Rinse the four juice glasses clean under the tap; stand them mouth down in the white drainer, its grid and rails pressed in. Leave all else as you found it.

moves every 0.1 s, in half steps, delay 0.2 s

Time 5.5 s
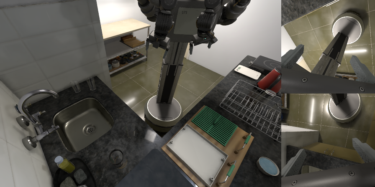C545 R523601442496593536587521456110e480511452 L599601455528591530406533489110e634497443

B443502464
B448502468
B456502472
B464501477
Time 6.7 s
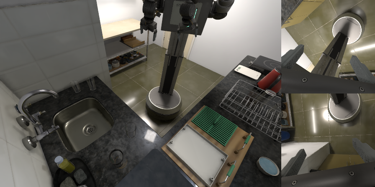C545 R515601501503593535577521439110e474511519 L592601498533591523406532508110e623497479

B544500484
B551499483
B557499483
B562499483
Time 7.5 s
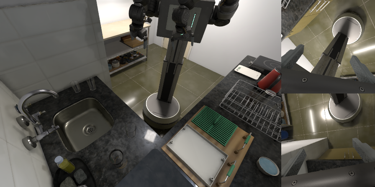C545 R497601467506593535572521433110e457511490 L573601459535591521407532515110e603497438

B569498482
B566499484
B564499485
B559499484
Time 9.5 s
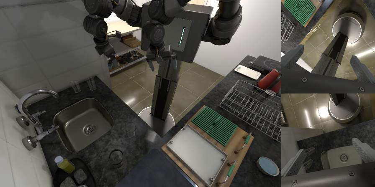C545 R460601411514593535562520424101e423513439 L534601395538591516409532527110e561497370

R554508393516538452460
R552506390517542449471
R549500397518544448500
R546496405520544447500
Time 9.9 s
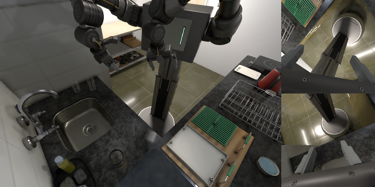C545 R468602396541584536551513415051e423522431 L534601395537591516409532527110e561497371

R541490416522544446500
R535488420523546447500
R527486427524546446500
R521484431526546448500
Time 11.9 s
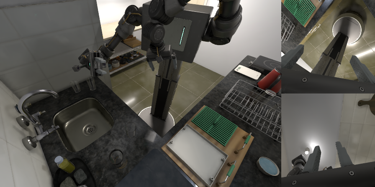C545 R462578363556465425501591459036e427631472 L534601395537591516409532527110e561497370

hold
hold
hold
R484506499502506496500 L499516496499490496460
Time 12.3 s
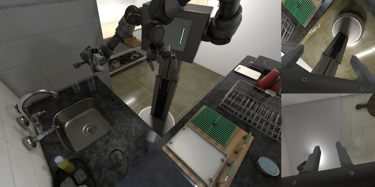C545 R460577365551466421506593464036e427632475 L534601395537591516409532527110e561497370

R462514499505514494500 L499536488494476489460
R426530496512524486500 L496568475490452477460
R395542495515534481500 L495588466487430470460
R375556495519538475500 L498600464486416463460
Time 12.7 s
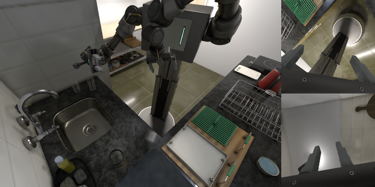C545 R455578365545466417506594465036e428633479 L534606394540590518409537516099e557503367

R372560497521538474500 L503596465484410459463
R379560499523532475500 L510590470483410458500
R390556501520528477500 L512582476484410459500
R417544503517520482500 L514574479484410459500
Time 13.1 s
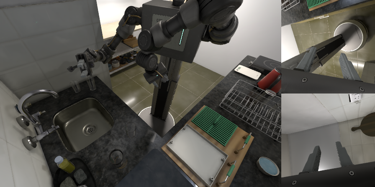C545 R431589365518473405515596476036e430635487 L533625387547581536428559462042e551527354

R444532502512512489500 L517570479484408459500
R473514501506506495500 L518564481484410459500
L521560481486410458500
L525556483486408458500
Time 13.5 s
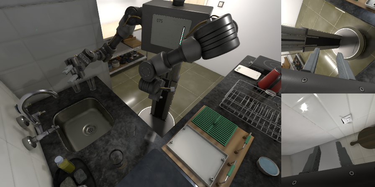C545 R415597365504482402523596483036e429634490 L536640383540573556483566427040e561547341

L526554485486408458500
L529552485486408458500e614570461
L531550484488410459500e617564471
R500500500 L535548483488408459500e625556480
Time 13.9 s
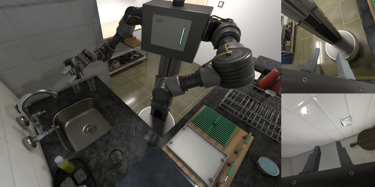C545 R415598365503482402523596484036e429634490 L540650379524569568541556428040e575560334

L539548485488408459500e631552490
L545546483488408459500e633544499
L548544484490408460500e629538507
L555542483490406460500e627530514
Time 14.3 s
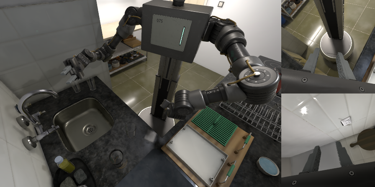C545 R415598365503482402523596484036e429634490 L547660376500572570588532466040e599571329

L561540484490406460500
L568536483490408460500
L576536485491408462500
L585534486491408462500
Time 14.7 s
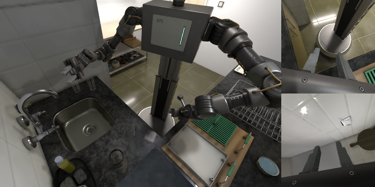C545 R415598365504482402523596484036e429634490 L559669372478581555594502534040e629579333

L593530487491408462500
L603526487491406462500e597492544
L613524489490406464500e590488549
L625520492490406464500
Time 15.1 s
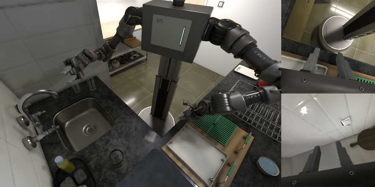C545 R415598365504482402523596483036e429634490 L574675370472589536561487579040e645580339

L635516495493408465500
L642510498492410466500
L643506499493416468500
L638502503494426472500
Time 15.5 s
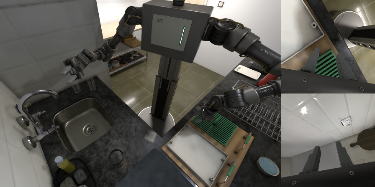C545 R415598365504482402523596483036e429634490 L598679368479597514498485599040e664578350

L629500504495434476500
L600498506494452482500
L568496503496468488500
L532498503
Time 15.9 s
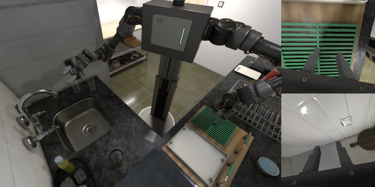C545 R415598365504482402523596483036e429634490 L625680368494600502446495584040e679573364

L510500500500494497500
L500500500
hold
hold
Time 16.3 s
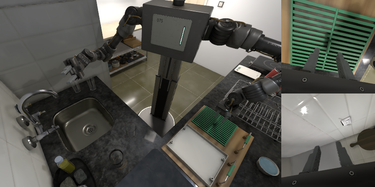C545 R415597365503482402523596483036e429634490 L634679368499600500434500575040e684570369

L500510500
L500524500
L500536503
L498542501
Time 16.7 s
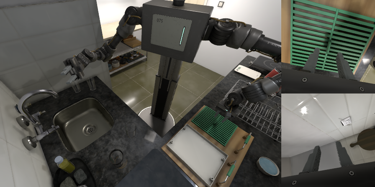C545 R415597365503482402523596483036e429634490 L634680368500600500434500575040e683571368

L500546503
L500546503
L501538502
L501528502500500500460
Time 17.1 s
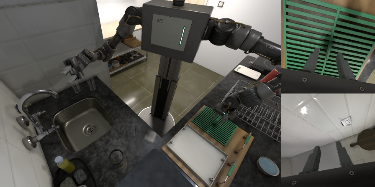C545 R415598365503482402523596484036e429634490 L634689369500600500434500575040e679576365

L498516501
L498508501
hold
hold
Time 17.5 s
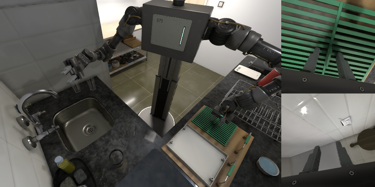C545 R415598365503482402523596484036e429634490 L634694369500600500434500575035e678578363

hold
hold
hold
L500484500
L499468498
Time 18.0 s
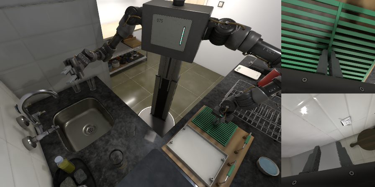C545 R415598365503482402523596483036e429634490 L634694369500600500434500575006e678578363

L491450492
L477440480
L451450452
L426468426500498500500
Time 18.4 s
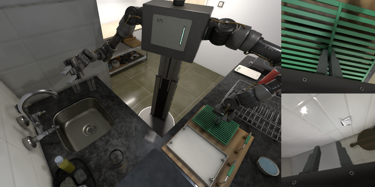C545 R415597365503482402523596483036e429634490 L633688368500600500434500575006e680576365

L410484408
L407488405e415510422
L407490408e409502424
L408490409
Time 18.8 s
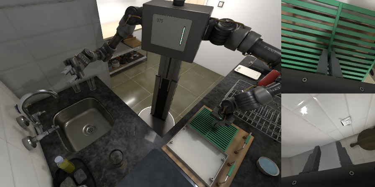C545 R415598365503482402523596484036e429634490 L619682354500600501433499574006e671576356

L408492409497500500500
L408496409
L413504413
L425512424
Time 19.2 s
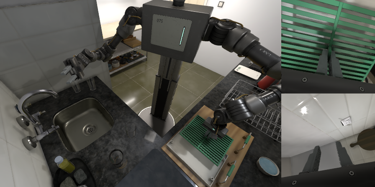C545 R415597365503482402523596483036e429634490 L598680333500600500433500574006e649577340

L448522449
L479528479e464514490
L496520495
L503508500
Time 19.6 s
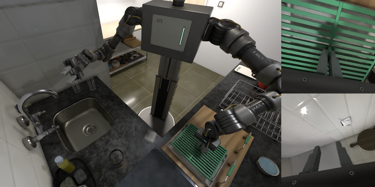C545 R415598365503482402523596484036e429634490 L587684322500600500433500574006e637580335

hold
hold
hold
L500500503503498500500
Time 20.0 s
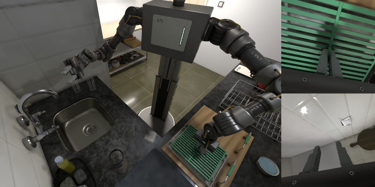C545 R415598365503482402523596484036e429634490 L587686322500600499433500574006e635581335

L498502504505498504500
L495506504506500505500
L498508501
L500508500
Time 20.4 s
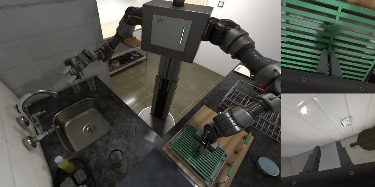C545 R415598365503482402523596483036e429634490 L587687323498600502432497574006e636582335

L500504497
L502502496
L505500496
L505502496
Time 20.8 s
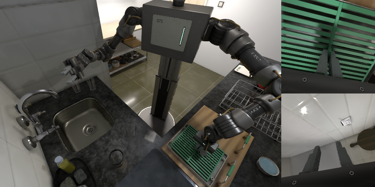C545 R415598365503482402523596484036e429634490 L587688322498600503433496574006e635582335

L502504499497500500500
L500506500496500498500
L500506503495500496500
L498506504496500495500
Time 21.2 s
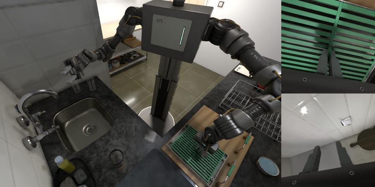C545 R415598365503482402523596484036e429634490 L587689322498600501433498574006e635583335

L498506504
L498506501
L500506500
L500506500
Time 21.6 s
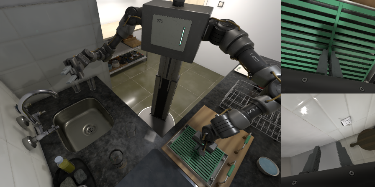C545 R415598365503482402523596484036e429634490 L587691322500600500433500574006e634584335

L501508502
L501510502
L500510500
L500510500
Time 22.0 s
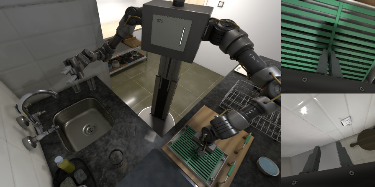C545 R415598365503482402523596484036e429634490 L587693322500600500433500574006e633585335

L500514500
L500518500
L500524500
L500528500
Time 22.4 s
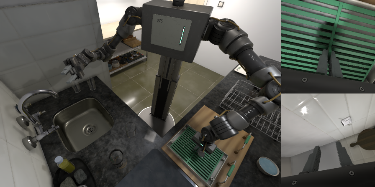C545 R415597366503482402523596483036e429634490 L587693322500600500433500574006e633586335

L500502497
hold
L499502498
hold
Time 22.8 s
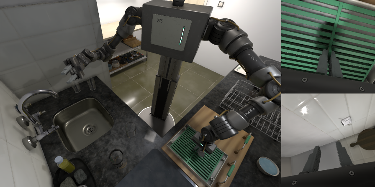C545 R415598365503482402523596483036e429634490 L587693322500600500433500574006e633586336

hold
hold
L500498500
hold
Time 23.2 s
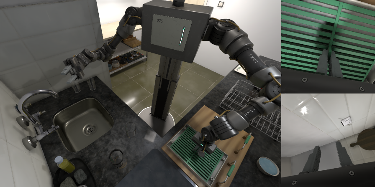C545 R415597365503482402523596483036e429634490 L587693322500600500433500574006e633586335

hold
hold
L500500500500500500535
hold
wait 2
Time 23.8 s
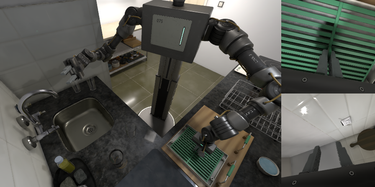C545 R415597365503482402523596483036e429634490 L587693322500600500433500574011e633586336

hold
hold
L500496500
L498484501
L503468498
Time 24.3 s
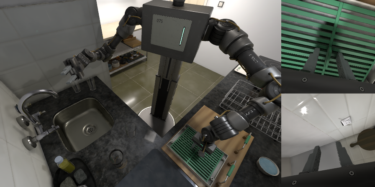C545 R415598365503482402523596483036e429634490 L587693322500600500433500574041e633586336

L516448488
L533438470
L556448445
L574462426
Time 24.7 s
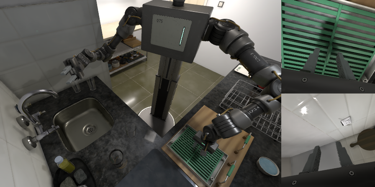C545 R415598365503482402523596483036e429634490 L589686320500600500433500574041e638580336

L584466416e530468507
L582464417500502500500
L578460421
L566464435
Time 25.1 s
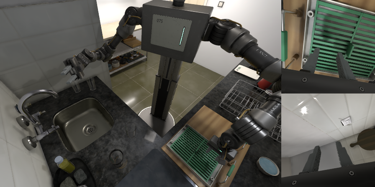C545 R415598365503482402523596483036e429634490 L601679308500600500433500574041e643576337

L548472454
L530482470
L513492485
hold
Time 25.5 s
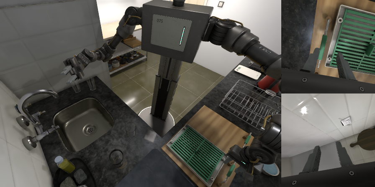C545 R415598365503482402523596483036e429634490 L615671294500600500433500575041e645571337

hold
hold
L500514500
L500528500
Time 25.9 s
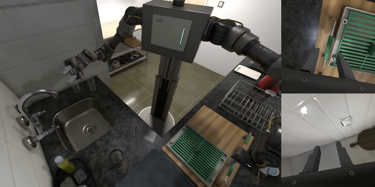C545 R415598365503482402523596484036e429634490 L616671293500600500433500575041e645571337

L500544500
L500548500
L501546502
L500534500498500501460
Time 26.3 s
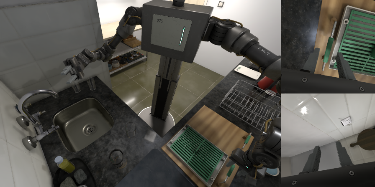C545 R415598365503482402523596483036e429634490 L616675293500600500433500575041e644574337

L499520498
L500510500
hold
hold
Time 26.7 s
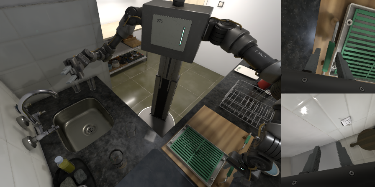C545 R415598365503482402523596484036e429634490 L616683293500600500433500575029e642579337

hold
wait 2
L500482500
L500462500e510474497
L498440501e517460499
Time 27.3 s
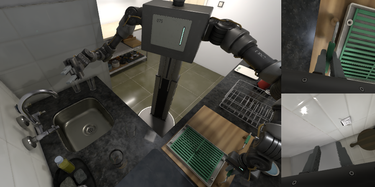C545 R415598365503482402523596483036e429634490 L616683293500600500433500575011e641579337

L493432508e518456501
L474450522e514472502
L458482534500498500500
L463518531
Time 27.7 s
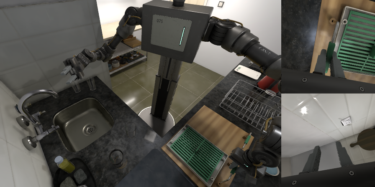C545 R415597365503482402523596483036e429634490 L614671294500600499433500574011e645571337

L480532513
L495528504
L500512500
L501502502
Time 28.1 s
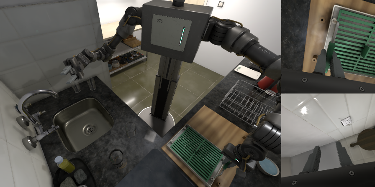C545 R415598365503482402523596484036e429634490 L609675298500600500433500574011e644574337

hold
hold
hold
L499504498
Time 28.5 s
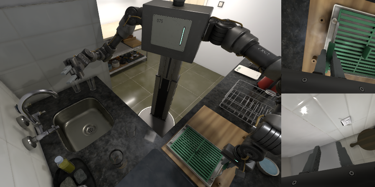C545 R415597365503482402523596483036e429634490 L609675298500600499433500574011e644574337

L500506500
L500508500
L500508500
L498510501
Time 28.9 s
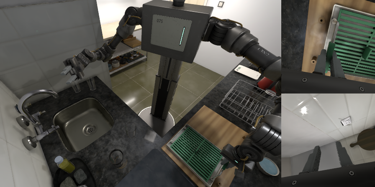C545 R415598365503482402523596484036e429634490 L609677298500600500433500574011e644574337

L500510500
L500510500
L500512500
L500512500
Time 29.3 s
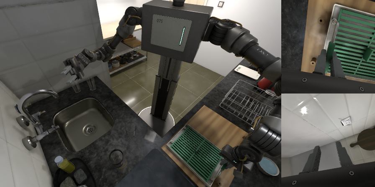C545 R415598365503482402523596483036e429634490 L609679298499600500433500574011e643576337

L500512500
L500512500
L500512500
L500512500
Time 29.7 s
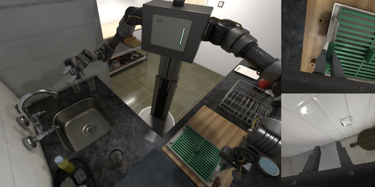C545 R415598365503482402523596483036e429634490 L609681298500600500433500574011e642577337

L501514502
L501518502
L500522500
L502528499
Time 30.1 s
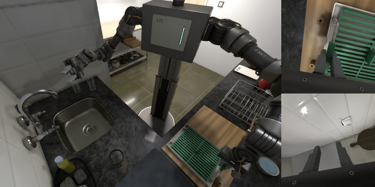C545 R415597366503482402523596483036e429634490 L609682298500600499433501574011e642578337

L503532500
L503536500
L503540500
L502506493
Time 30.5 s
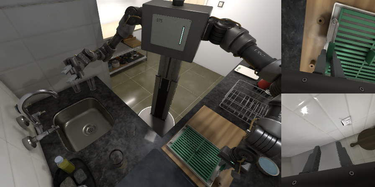C545 R415597366503482402523596483036e429634490 L609682298500600499433501574011e641578337

hold
hold
hold
hold
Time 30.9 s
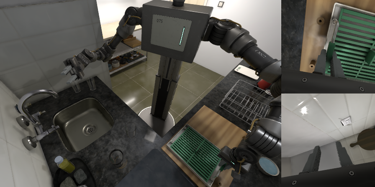C545 R415598365503482402523596483036e429634490 L609682298499600499433500574011e642578337

L501506494
L500502497
hold
R500502497
